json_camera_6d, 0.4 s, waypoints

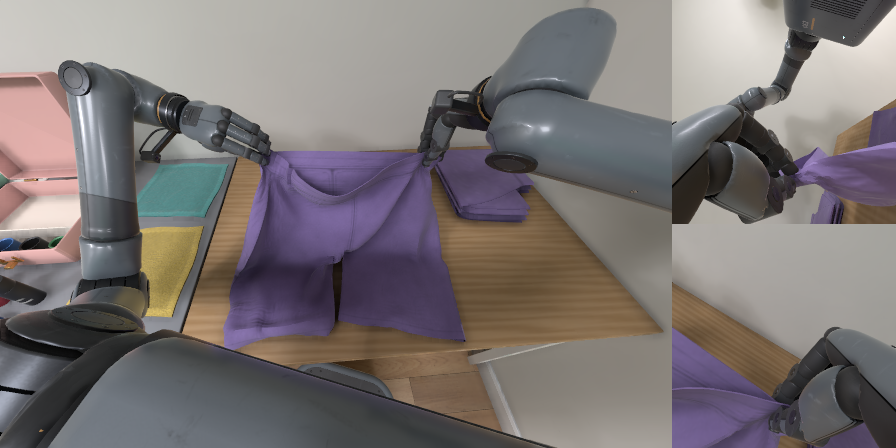R 174 -133 435, -9 54 84, 1 -84 54, 0, tips 14 37 124, 24 50 125, 6 51 126, -13 47 121. L -149 -131 433, 73 27 62, -60 -17 78, 0, tips 17 -46 120, 25 -60 125, 6 -58 125, -13 -51 121. Base. Head 14 52. Camera 519, 0 -61 -79
{"right": {"position": [0.174, -0.133, 0.435], "rotation": [-0.996, -0.055, -0.073, 0.006, -0.839, 0.544], "gripper": 0.000, "thumb": [0.014, 0.037, 0.124], "index": [0.024, 0.050, 0.125], "middle": [0.006, 0.051, 0.126], "ring": [-0.013, 0.047, 0.121]}, "left": {"position": [-0.149, -0.131, 0.433], "rotation": [-0.323, 0.946, -0.036, -0.600, -0.175, 0.780], "gripper": 0.000, "thumb": [0.017, -0.046, 0.120], "index": [0.025, -0.060, 0.125], "middle": [0.006, -0.058, 0.125], "ring": [-0.013, -0.051, 0.121]}, "base": [0.000, 0.000, 0.000], "head": [0.244, 0.909]}

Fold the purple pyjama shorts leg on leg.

{"right": {"position": [0.175, -0.140, 0.477], "rotation": [-0.998, -0.040, -0.057, 0.003, -0.847, 0.532], "gripper": 0.000, "thumb": [0.020, 0.067, 0.111], "index": [0.023, 0.033, 0.117], "middle": [0.006, 0.042, 0.121], "ring": [-0.013, 0.047, 0.121]}, "left": {"position": [-0.150, -0.139, 0.476], "rotation": [-0.250, 0.957, -0.150, -0.670, -0.059, 0.740], "gripper": 0.000, "thumb": [0.022, -0.073, 0.105], "index": [0.023, -0.034, 0.113], "middle": [0.006, -0.045, 0.119], "ring": [-0.013, -0.051, 0.121]}, "base": [0.000, 0.000, 0.000], "head": [0.245, 0.909]}
